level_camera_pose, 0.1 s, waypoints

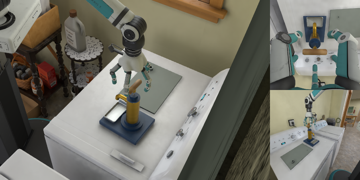R 29 909 890, 1 100 -1, 100 -1 3, 118, tips 0 -67 147, 64 -21 147, 39 54 146, -39 54 146, -64 -21 147. Base. Camera 1190, 3 73 68, 100 -5 0
R507727473501600499600499503118t500500500i500500500m500500500r500500500l500500500 B500500500

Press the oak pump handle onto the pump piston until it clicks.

R507721472510599495600491503130t500495500i506498500m503505500r496505501l495498500
